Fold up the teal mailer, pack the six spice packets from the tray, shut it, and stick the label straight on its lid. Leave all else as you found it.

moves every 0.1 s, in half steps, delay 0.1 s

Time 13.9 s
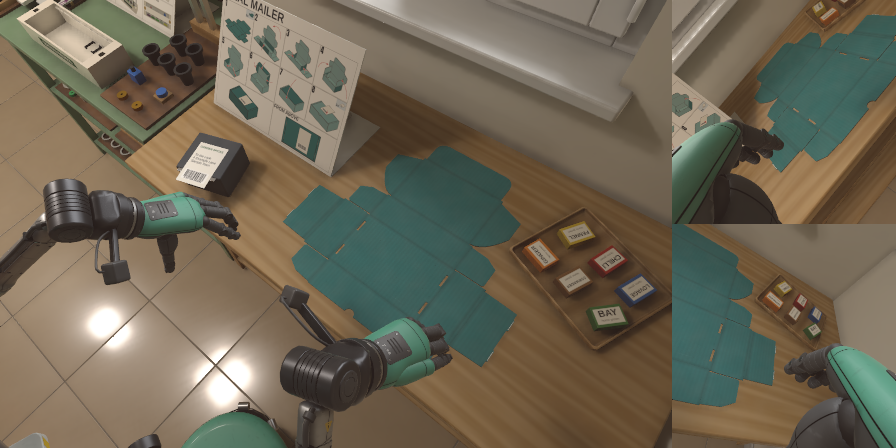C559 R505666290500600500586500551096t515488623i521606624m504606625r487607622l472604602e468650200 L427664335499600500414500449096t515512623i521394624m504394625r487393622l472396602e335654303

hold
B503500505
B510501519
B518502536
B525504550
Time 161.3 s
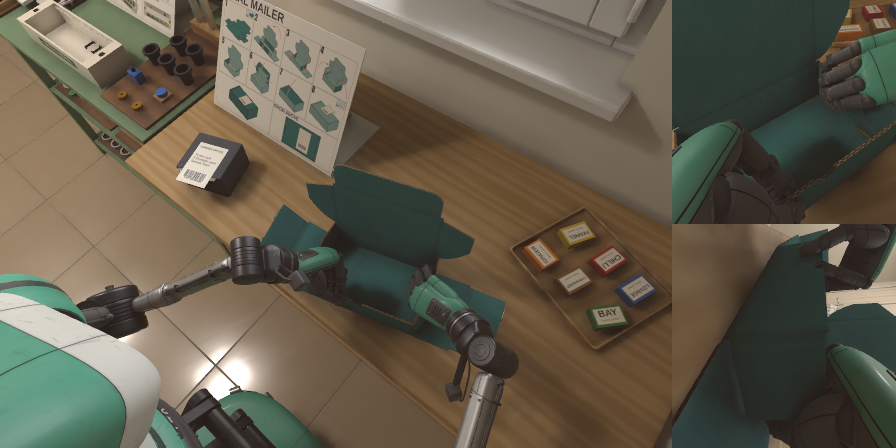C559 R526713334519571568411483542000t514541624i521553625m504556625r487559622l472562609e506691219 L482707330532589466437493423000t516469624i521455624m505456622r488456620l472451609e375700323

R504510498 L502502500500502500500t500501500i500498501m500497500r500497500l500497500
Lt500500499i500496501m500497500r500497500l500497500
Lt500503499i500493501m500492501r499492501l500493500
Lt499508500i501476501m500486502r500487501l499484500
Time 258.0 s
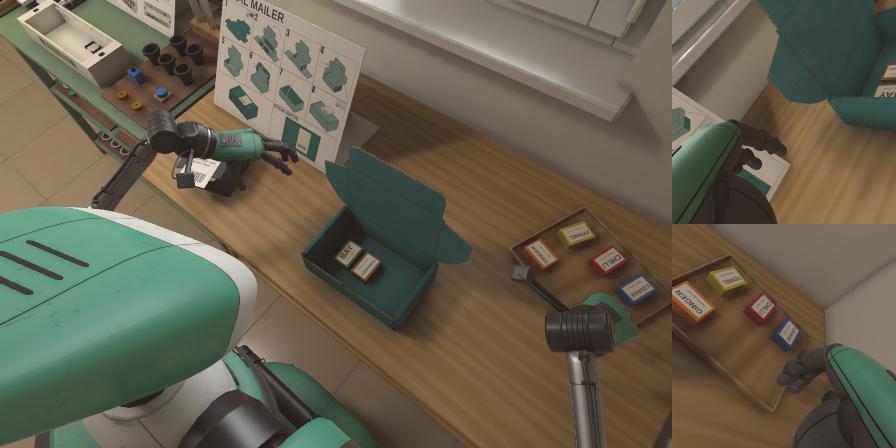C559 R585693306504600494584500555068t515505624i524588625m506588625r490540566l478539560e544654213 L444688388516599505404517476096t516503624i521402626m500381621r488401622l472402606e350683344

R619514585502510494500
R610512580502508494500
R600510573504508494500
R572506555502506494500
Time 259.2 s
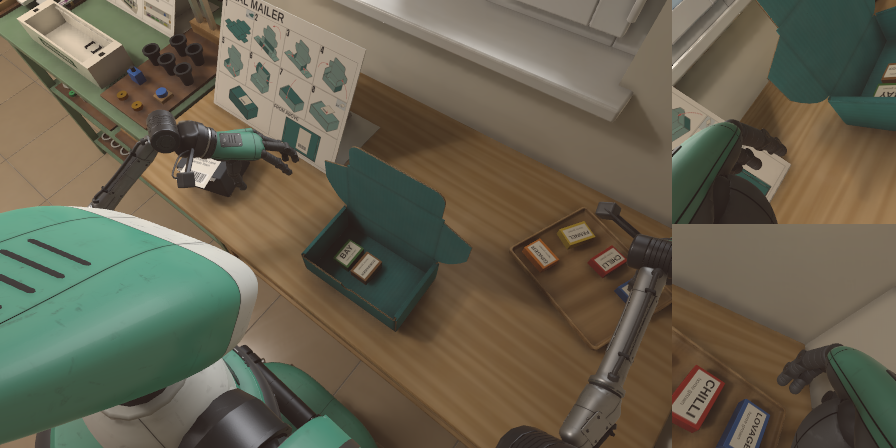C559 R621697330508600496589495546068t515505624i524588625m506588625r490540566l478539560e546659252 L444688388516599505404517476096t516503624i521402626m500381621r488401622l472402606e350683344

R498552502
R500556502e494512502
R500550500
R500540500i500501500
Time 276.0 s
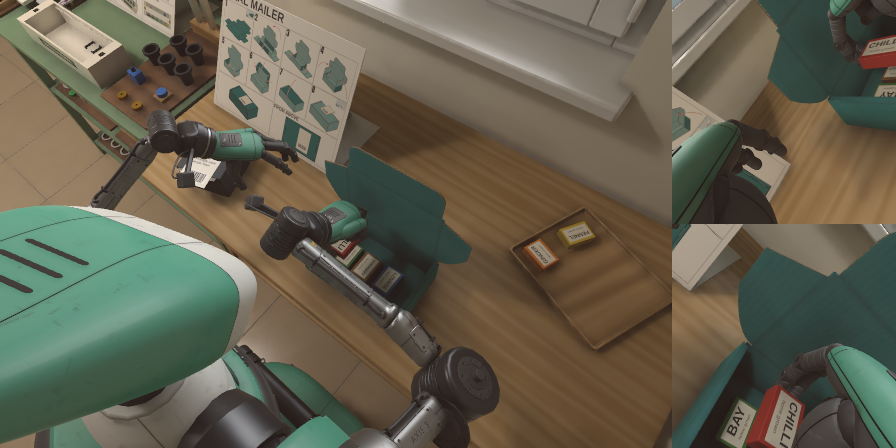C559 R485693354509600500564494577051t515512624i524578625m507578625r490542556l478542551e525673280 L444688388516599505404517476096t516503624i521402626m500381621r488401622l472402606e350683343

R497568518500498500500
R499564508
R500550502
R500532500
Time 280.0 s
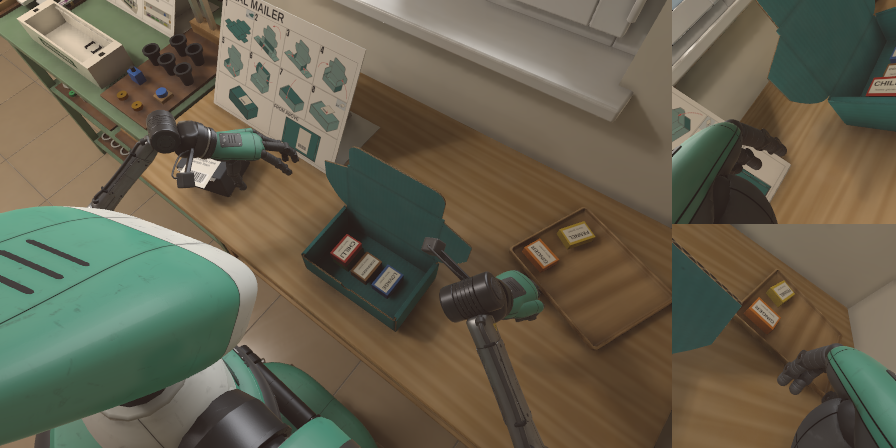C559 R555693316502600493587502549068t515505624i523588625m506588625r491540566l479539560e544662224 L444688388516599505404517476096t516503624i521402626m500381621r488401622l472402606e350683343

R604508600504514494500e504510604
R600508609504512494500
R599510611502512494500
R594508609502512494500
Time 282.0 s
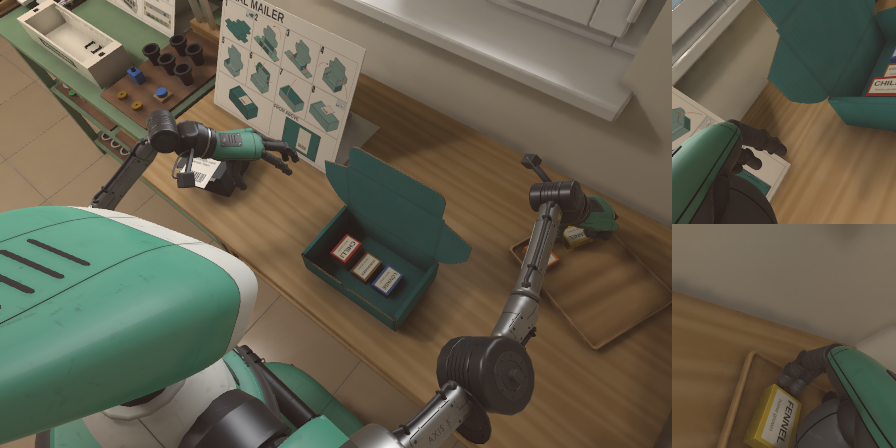C559 R602713361507600495596495529067t515505624i523588625m506588625r491540566l479539560e533658282 L444688388516599505404517476096t516503624i521402626m500381621r488401622l472402606e350683344

Rt500501500
hold
Rt500503500i500498500m500497500
Rt500506500i500495500m500495500
Rm500495500
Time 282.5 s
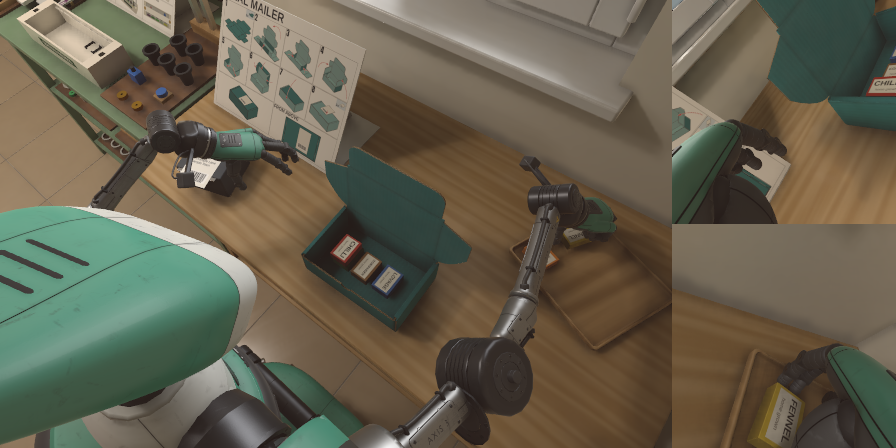C559 R602713361508600496596494529066t515505624i523587625m506587625r491540566l479539560e533659282 L444688388516599505404517476096t516503624i521402626m500381621r488401622l472402606e350683344

Ri500495500m500495500
Rt501505500i500495500m500495500
Rt501505500i500495500m500495500
Rt500505500i500495500m500495500
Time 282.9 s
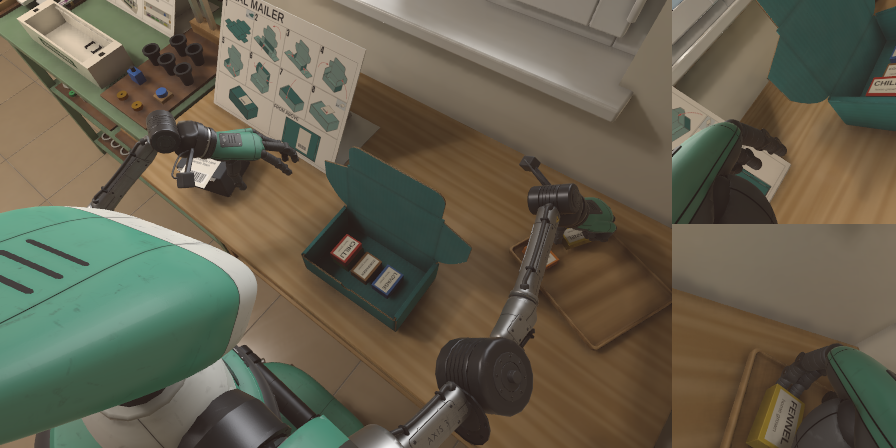C559 R602713361508600496596494529055t515510624i523580626m506580626r491540566l479539560e533659282 L444688388516599505404517476096t516503624i521402626m500381621r488401622l472402606e350683344

Rt500501500i500495500m500498500
Rt500504500i500499500
Rt501509500i500498500m500497499r500501498l500500498
Rt501514499i500496499m500495498r500500497
Rl501500497
Rt501514499i500494499m500494499r499500497
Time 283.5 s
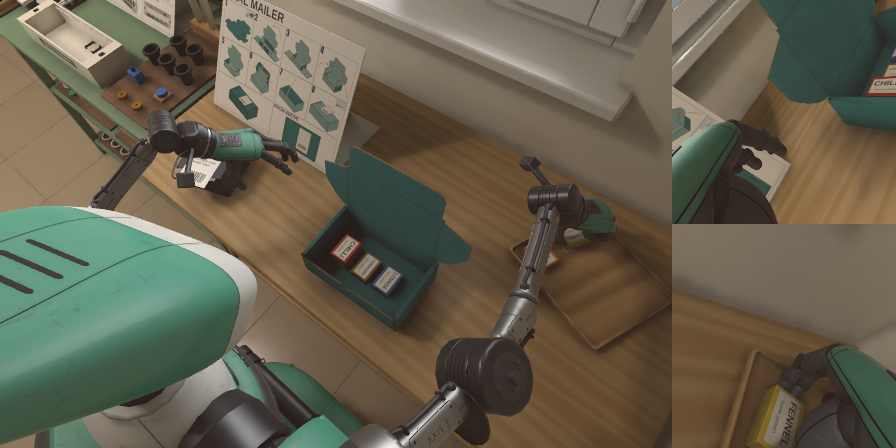C559 R602713361508600496596494529052t515511624i524578625m506578625r491540564l478540558e533659282 L444688388516599505404517476096t516503624i521402626m500381621r488401622l472402606e350683344

Rr500500497l501501498
Rr500500497l500500498
Rr500500497l500500498
hold
Rr500501497l500501498
R500496500
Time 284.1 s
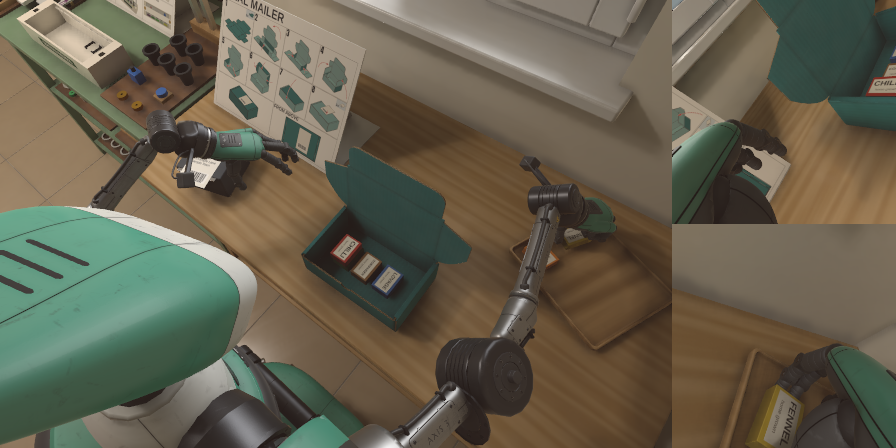C559 R602713361508600496596494529051t515511624i524578625m506578625r490540560l479540554e533659282 L444688388516599505404517476096t516503624i521402626m500381621r488401622l472402606e350683344

R500466500
R498434496r499501498l500501498e521482480
R480426477500496500500e536494451
R459438455498494502500e540514423
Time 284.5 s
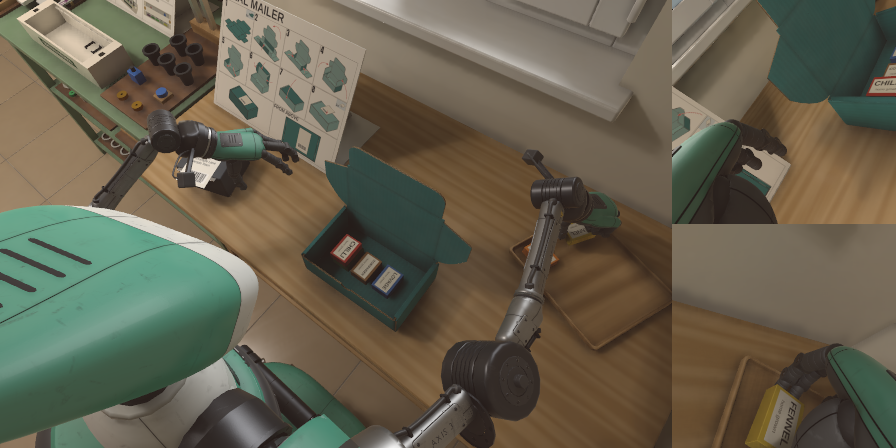C559 R602706361508600496596493529051t515512624i524578625m506578625r490541557l478541552e535657279 L444688389516599505404517476096t516503624i521402626m500381621r488401622l472402606e350683344

R439462430498492504500r500502499e539530401
R423478416498492504500e532530387
R415488406498490504500e523524384
R410490402496488506500e516514387
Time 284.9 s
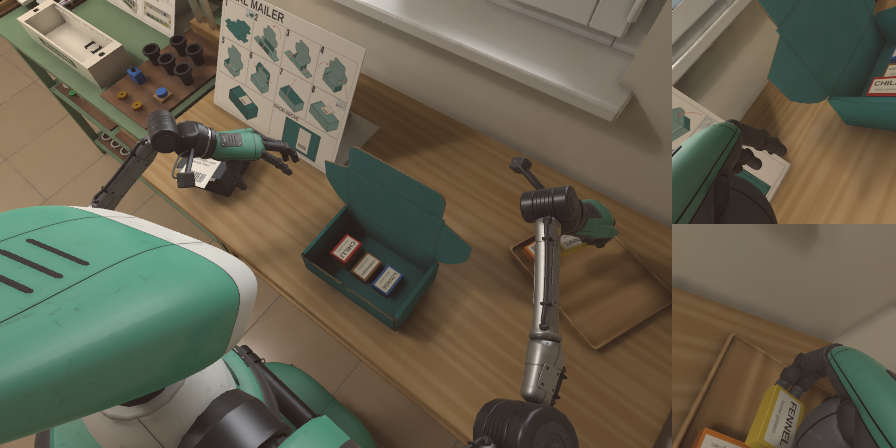C559 R590697347508600496594494534051t515512624i524578625m506578625r490543556l478542551e543662258 L444688388516599505404517476096t516503624i521402626m500381621r488401622l472402606e350683343

R408490401496490506500e510504393
R408488403496490506500e504492397
R407490409496488506500
R402490421494486506500
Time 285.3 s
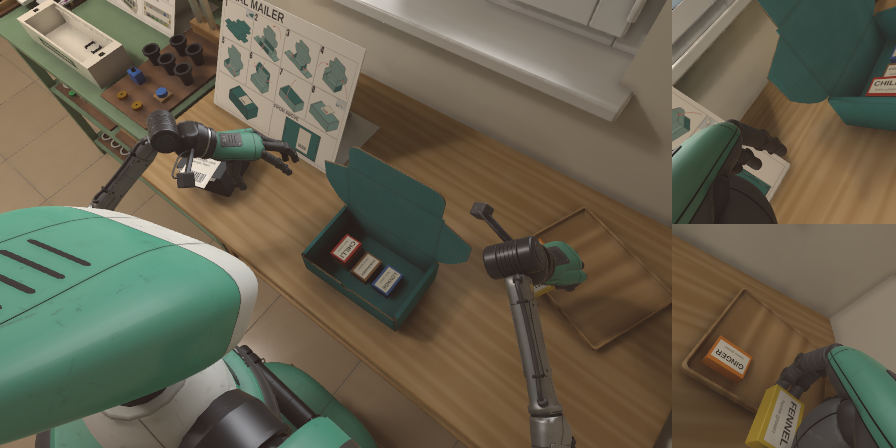C559 R570694327506600495591496541051t515512624i524578625m506578625r490543556l478542551e545664234 L444688388516599505404517476096t516503624i521402626m500381621r488401622l472402606e350683344

R390494446493480511500
R378496477491474513500
R374498499491472511500
R373498514495472508500e497524544
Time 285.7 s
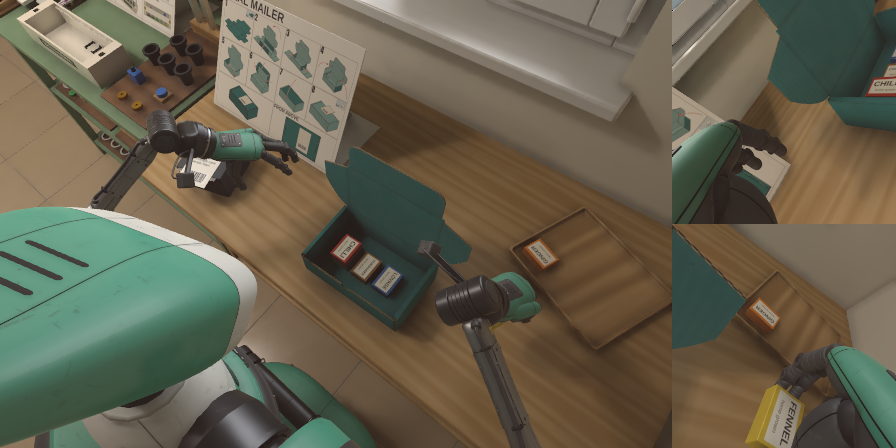C559 R546693315502600492584503554051t515512624i524578625m506578625r490543556l478542551e544662223 L444688388516599505404517476096t516503624i521402626m500381621r488401622l472402606e350683343

R380498537498476504500e496532575
R390498562504480498500
R396500580508484493500
R398500586510484493500
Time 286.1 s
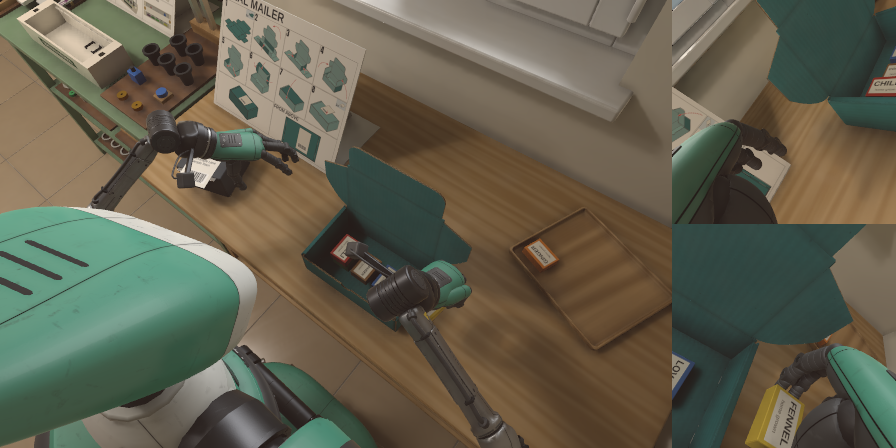C559 R521693322502600492573504568051t515512624i524578625m506578625r490543556l478542551e543669239 L444688388516599505404517476096t516503624i521402626m500381621r488401622l472402606e350683343

R398498586510484493500e461518617
R400498582509486491500e456508612
R432498555508490493500
R474500522
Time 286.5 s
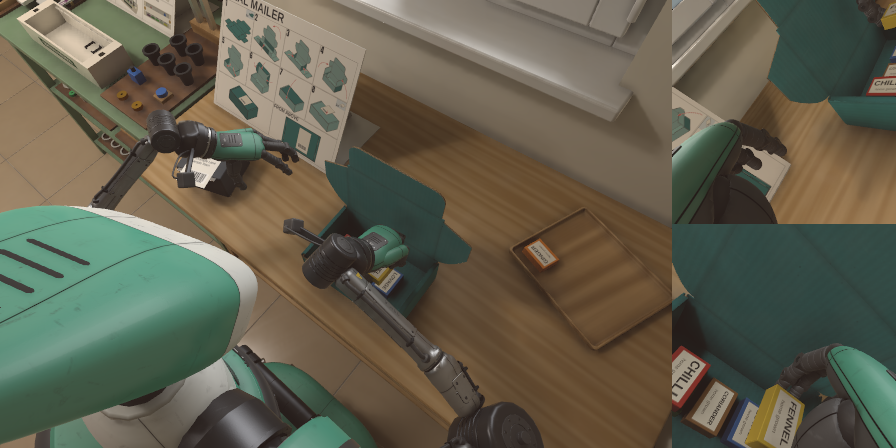C559 R499693341509600498565496576051t515512624i524578625m506578625r490543556l478542551e534674265 L444688388516599505404517476096t516503624i521402626m500381621r488401622l472402606e350683344

hold
hold
hold
hold
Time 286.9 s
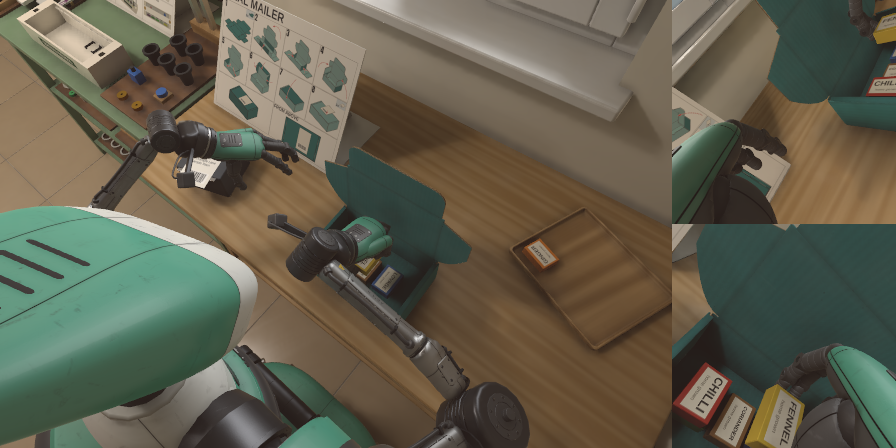C559 R496693344510600500563494577051t515512624i524578625m506578625r490543556l478542551e532674268 L444688388516599505404517476096t516503624i521402626m500381621r488401622l472402606e350683344

R497528514
R496556526
R498566520
R499562508
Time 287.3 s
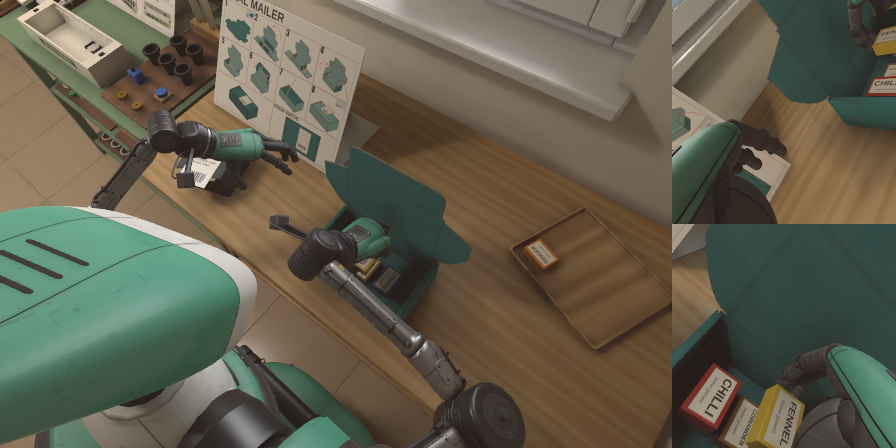C559 R495699347510600500563494577051t515512624i524578625m506578625r490543556l478542551e531676268 L444688388516599505404517476096t516503624i521402626m500381621r488401622l472402606e350683344

R500550502
R500534500
R500516500
R500508498
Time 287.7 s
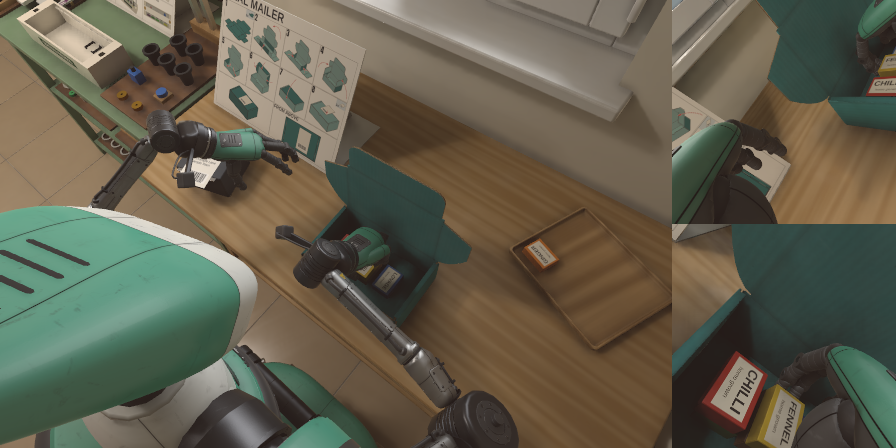C559 R495709348510600500563494577051t515512624i524578625m506578625r490543556l478542551e530679265 L444688388516599505404517476096t516503624i521402626m500381621r488401622l472402606e350683344

hold
hold
Rt502510499i499495499m500495499
Rt501503500i500498500m500498500
Rt500499500i500501500m500501500
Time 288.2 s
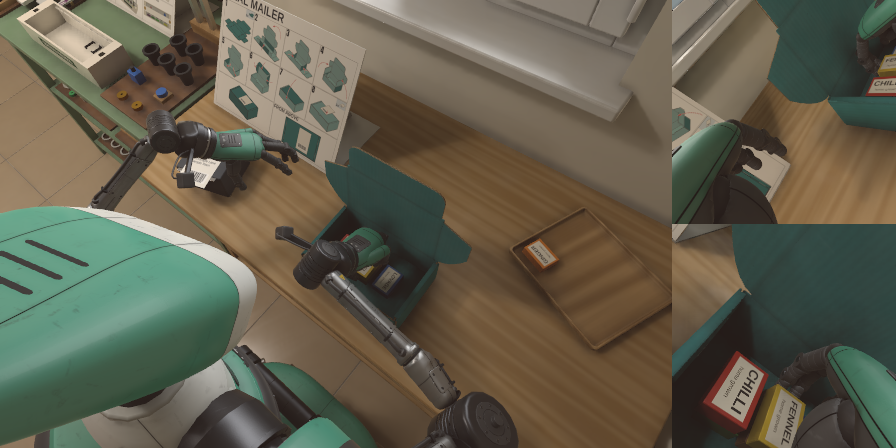C559 R495709348510600500563493577051t515512624i524578625m506578625r490543556l478542551e530679265 L444688388516599505404517476096t516503624i521402626m500381621r488401622l472402606e350683343

Rt500499500i500501500m500501500
Rt500498500i500502500m500502500
Rt500498500i500502500m500502500
Rt500495500i500507500m500507500r500499501l500499501
Rt500496500i500507500m500507500r500499502
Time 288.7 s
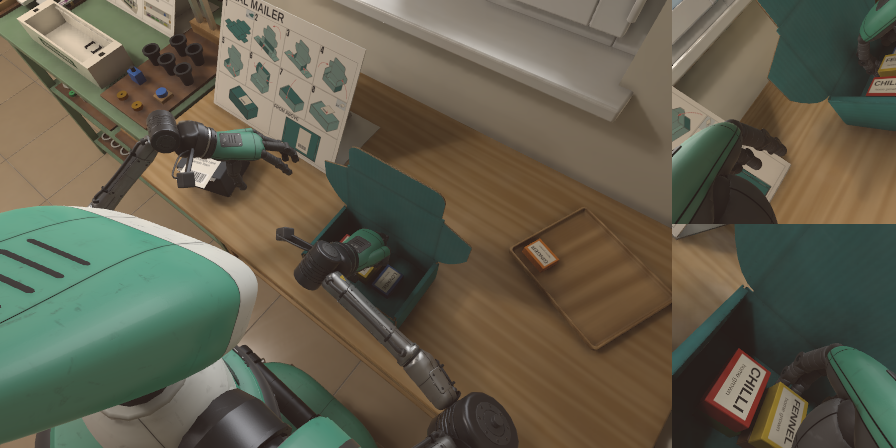C559 R495710348510600500563494577056t515509624i524580625m506581625r490543556l478542551e530680265 L444688388516599505404517476096t516503624i521402626m500381621r488401622l472402606e350683344

Rt500498500r500498506l501498505
Rr500499504l501499504
Rr500499506l501498504
Rr500499505l500499504
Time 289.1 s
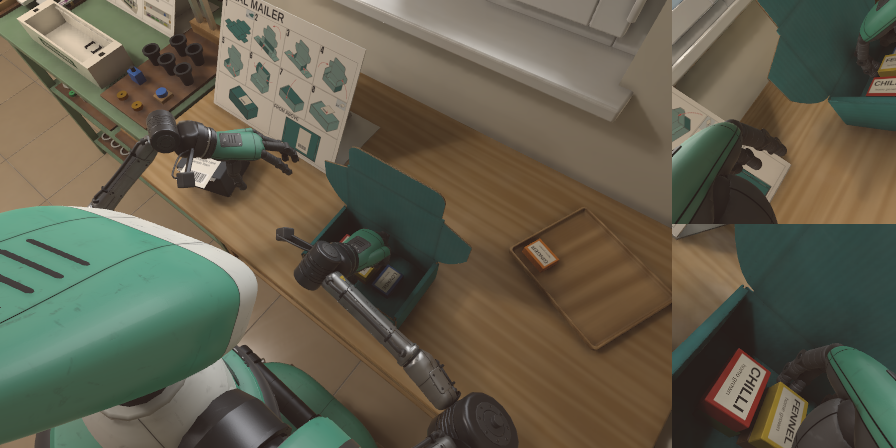C559 R495710348510600500563494577066t515506624i524587625m506587625r490541560l479540555e530680265 L444688388516599505404517476096t516503624i521402626m500381621r488401622l472402606e350683344

hold
hold
R502470498r500500501e507486510
R505442492500502500500e513478511
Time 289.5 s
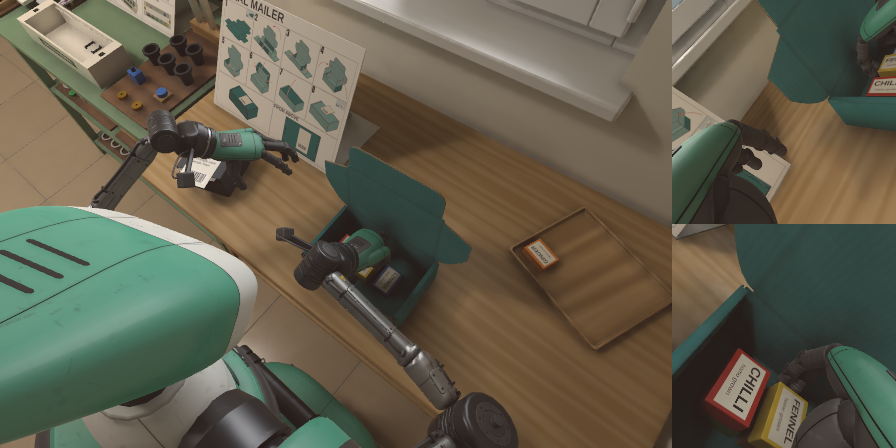C559 R495710348510600500563494577066t515506624i524587625m506587625r490540565l478539559e530679265 L444688388516599505404517476096t516503624i521402626m500381621r488401622l472402606e350683344

R522424468498502502500
R544426443496504502500
R574450420492508505500l501500501
R599480408489510509500e550474388
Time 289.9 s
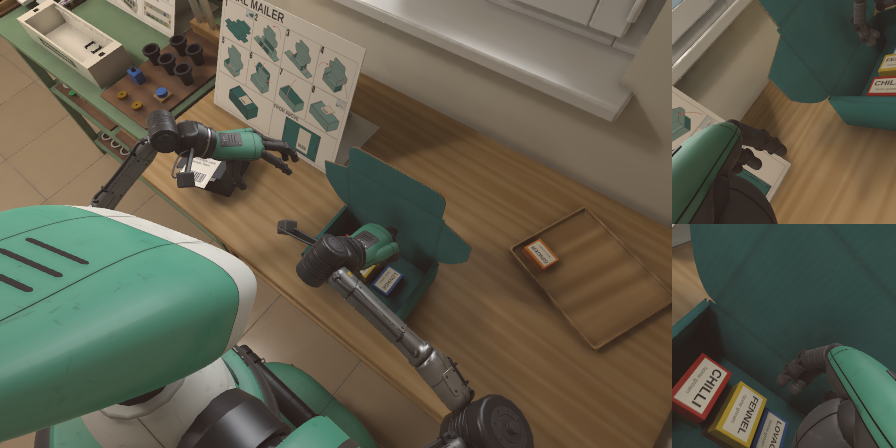C559 R500696342509600499565495576066t515506624i524587625m506587625r490540566l478539559e534675262 L444688389516599505404517476096t516503624i521402626m500381621r488401622l472402606e350683343

R611494403489510511500e544464366
R613496407489512509500e532454363
R619498425492514505500e519448378
R625498451498516500500e509448401
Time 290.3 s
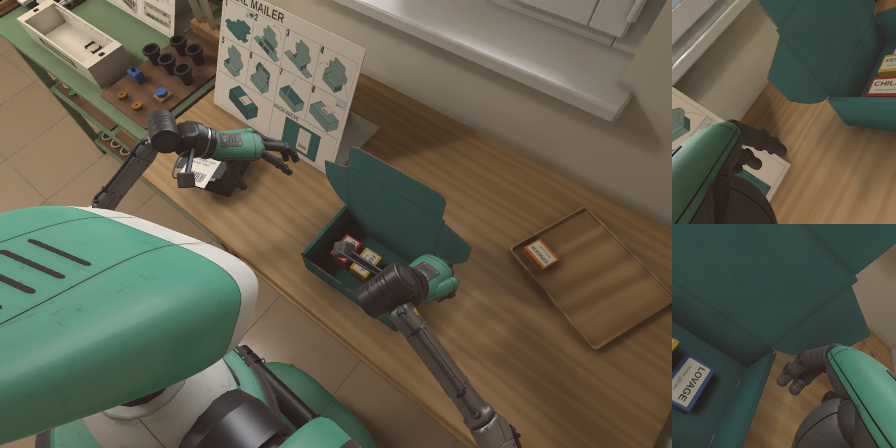C559 R522693321501600491570505571066t515506624i524587625m506587625r490540566l479539560e543667235 L444688388516599505404517476096t516503624i521402626m500381621r488401622l472402606e350683343

R633500478504520496500e503460434
R639502502507522491500
R625508537507518489500
R608508572505516492500
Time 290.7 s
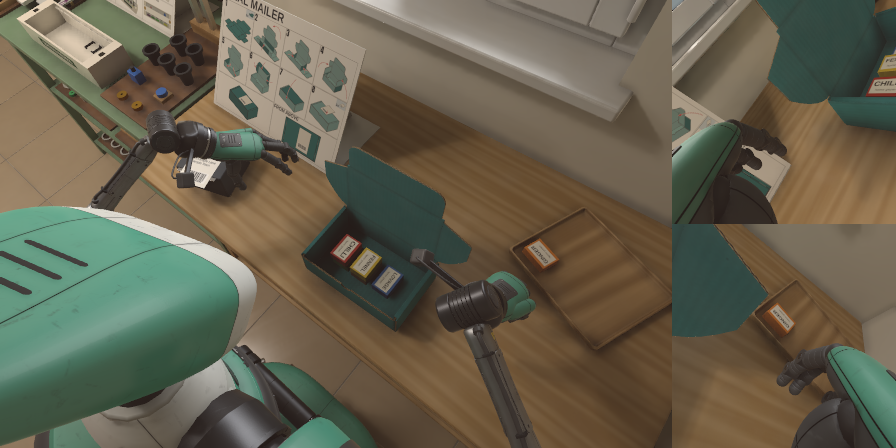C559 R551693315502600493580503560066t515506624i524587625m506587625r490540566l479539560e544659220 L444688388516599505404517476096t516503624i521402626m500381621r488401622l472402606e350683343

R590512602503514492500
R581514620503512492500e499522620
R576514627506512494500
R569510617506510494500
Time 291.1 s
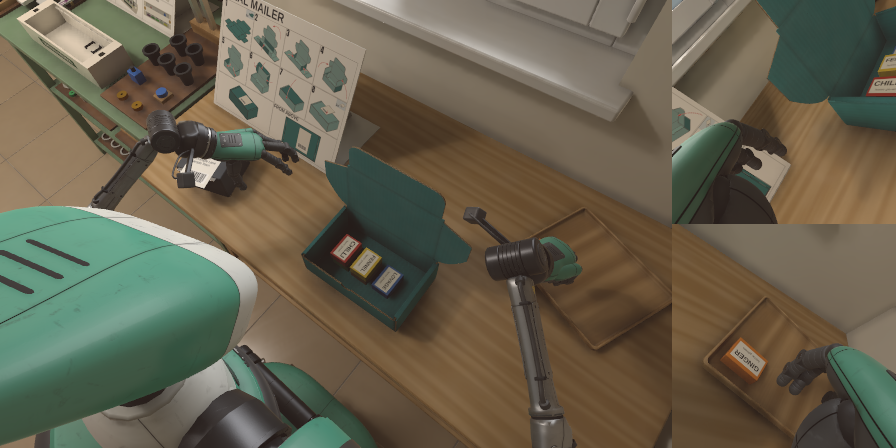C559 R573696334506600495586497552066t515506624i524587625m506587625r490540566l479539560e545664240 L444688388516599505404517476096t516503624i521402626m500381621r488401622l472402606e350683343

R540508573504506494500
R510502527
hold
hold
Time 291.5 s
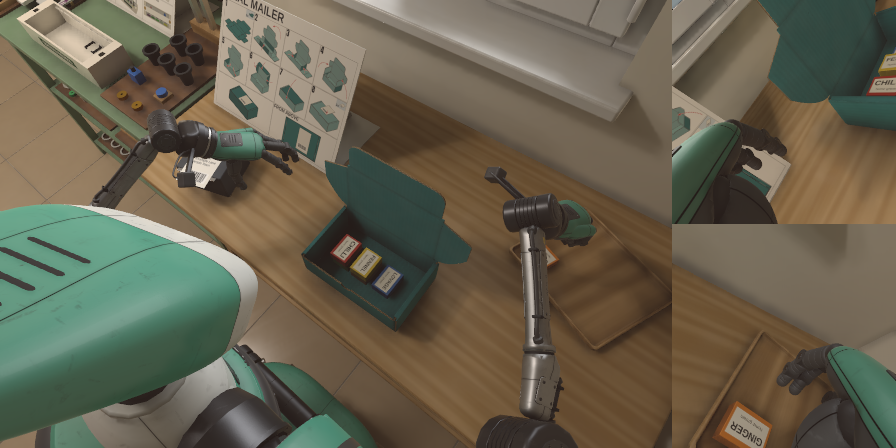C559 R583697350508600496588495547066t515506624i524587625m506587625r490540566l479539560e543664257 L444688389516599505404517476096t516503624i521402626m500381621r488401622l472402606e350683344

R498500502
hold
R500514502t500506500i500494500m500495500
R500542502498500500500
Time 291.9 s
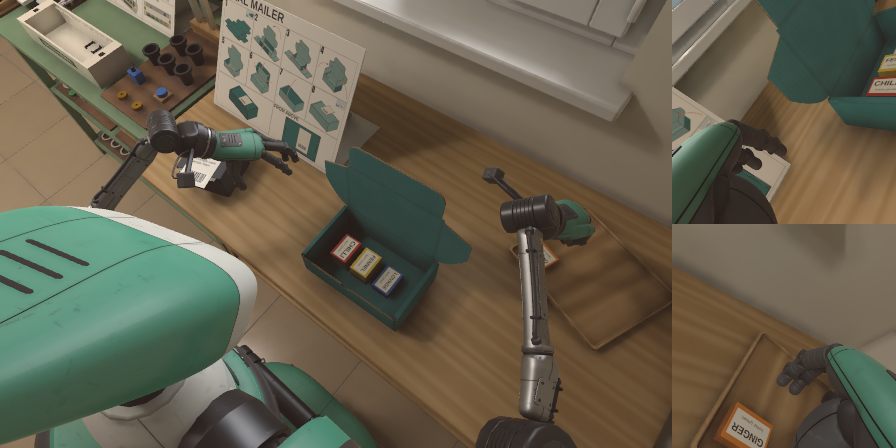C559 R582697351509600497588494547066t515506624i524587625m506587625r490540566l479539560e543664257 L444688388516599505404517476096t516503624i521402626m500381621r488401622l472402606e350683343

R500558502i500494500m500495500
R500554500t500501500i500499500m500499500
R500544500t501505500i499497500m500497499r500500499l500501499
R498538500t500502500i500498500m500498500r499500500l500501500
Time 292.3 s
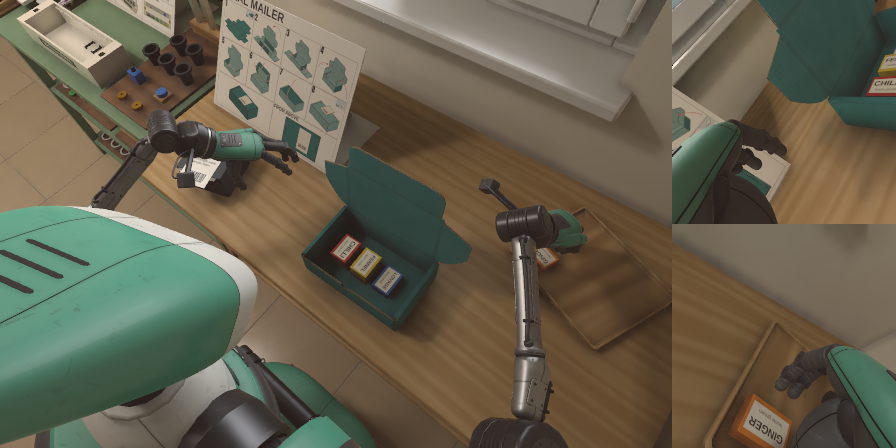C559 R583708351509600496588494547055t515511624i524581625m506582625r490540566l479539560e541668257 L444688388516599505404517476096t516503624i521402626m500381621r488401622l472402606e350683343

R498526500t500502500r499500500
R500514498t500506500i500496500m500496500r500500499l500500499
Rt500499500i500500501m500499500r501500500l500499500
Rt500498500i500501500
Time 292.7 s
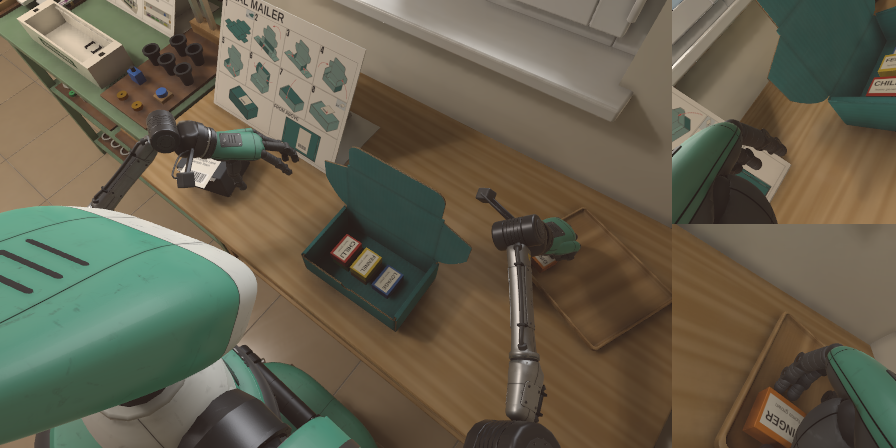C559 R582713351509600496588494547048t515516624i524578625m506580625r490540566l479539559e540670257 L444688388516599505404517476096t516503624i521402626m500381621r488401622l472402606e350683343

Rr500500501l500500501
Rt500504500i500494499m500495500
Ri500495500m500495500
Ri500495500m500495500
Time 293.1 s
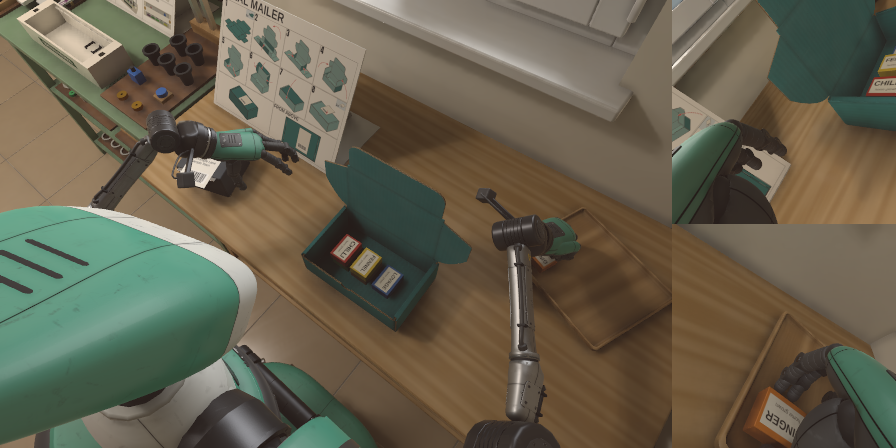C559 R582713351508600496588494547047t515516624i524578625m506578625r490540566l478539560e540670257 L444688388516599505404517476096t516503624i521402626m500381621r488401622l472402606e350683343

Rt500504500i500496500m500495500
R502502500t500504500i500495500m500495500
Rt500504500i500495500m500495500
Rt501500500i500501500m500499500
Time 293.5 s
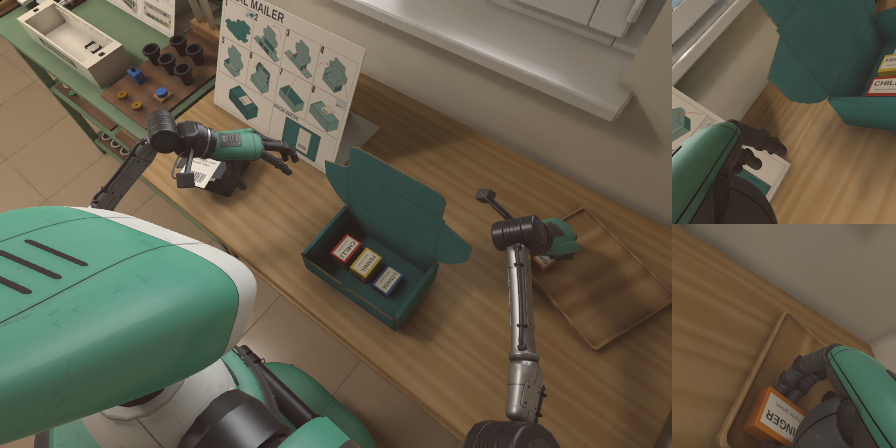C559 R582713351508600496588494547038t515518624i524571625m506572625r490540566l478539560e540670257 L444688388516599505404517476096t516503624i521402626m500381621r488401622l472402606e350683343

Rt501505499i500499499m500499499r500500499l501500499
Rt501510498i499497499m500497498r500500497l501500497
Rt501513498i499495499m500495498
Rr500500497l501500497
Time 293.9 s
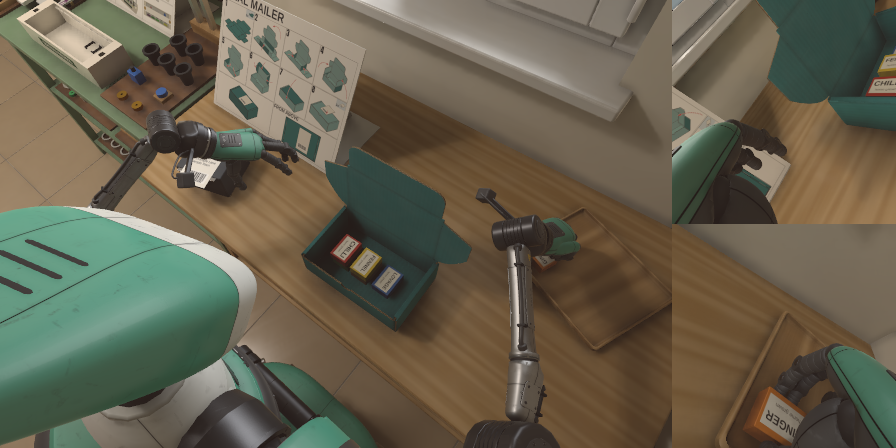C559 R582713351508600496588494547036t515519624i524571625m506571625r490540564l479539558e540670257 L444688388516599505404517476096t516503624i521402626m500381621r488401622l472402606e350683343

R502502500500502500500i500495499m500495499r500500497l501500497
hold
R500500500500500500500r500500497l500500498
Rr500500497l500500498
hold
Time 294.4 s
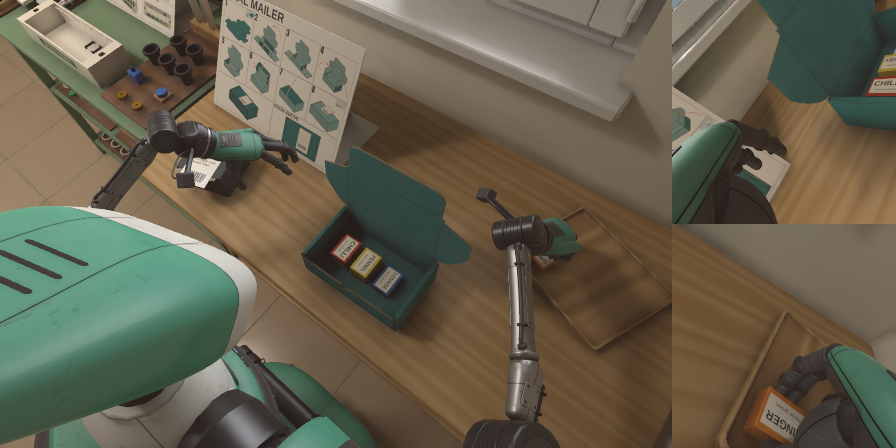C559 R582713351508600496588495547035t515520624i524570625m506570625r490540560l479539554e540670257 L444688388516599505404517476096t516503624i521402626m500381621r488401622l472402606e350683343

R502482500r500501498l500501498e508488499
R502450500
R493428486500498500500
R475426464498496502500r499501499l500501499
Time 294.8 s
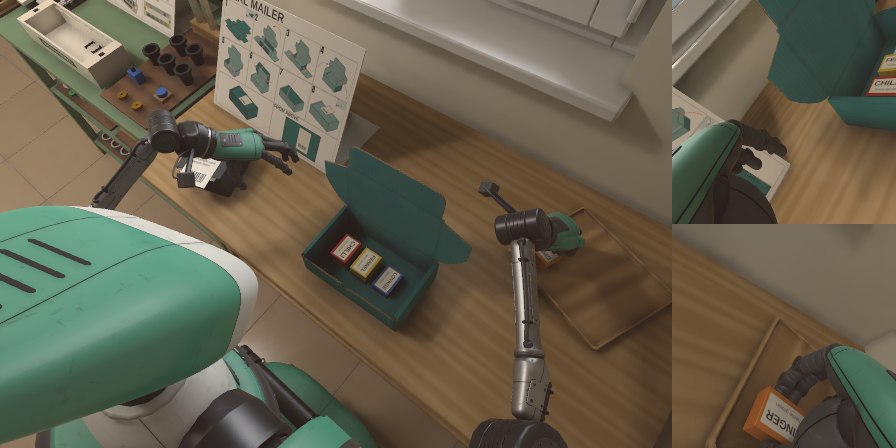C559 R582707351508600496588495547035t515520624i524570625m506571625r490541558l479540552e541667257 L444688388516599505404517476096t516503624i521402626m500381621r488401622l472402606e350683344

R459442437498494502500
R443464412498492504500
R434478395496492506500r500501499l500501499e512486393
R432482391496490506500e508474389
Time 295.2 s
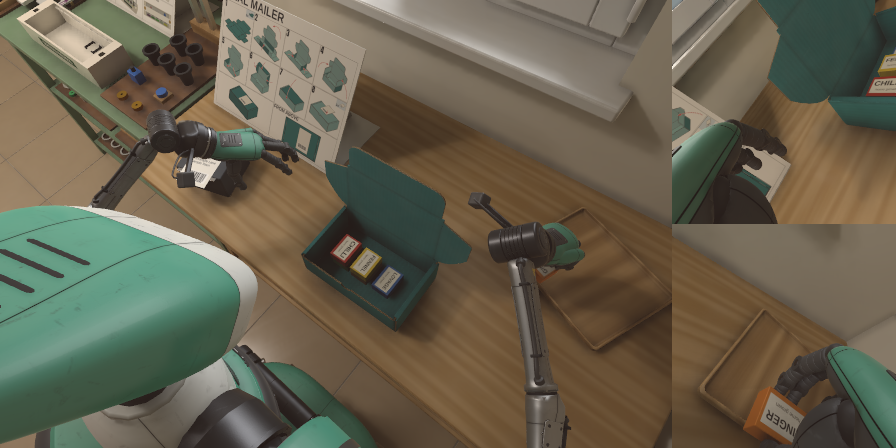C559 R572696336507600496586496551035t515520624i524570625m506571625r490541557l478541551e544665244 L444688388516599505404517476096t516503624i521402626m500381621r488401622l472402606e350683344

R424484401494488506500e501472402
R414488420492488507500e496474424
R400490447493486509500
R384494477491482511500
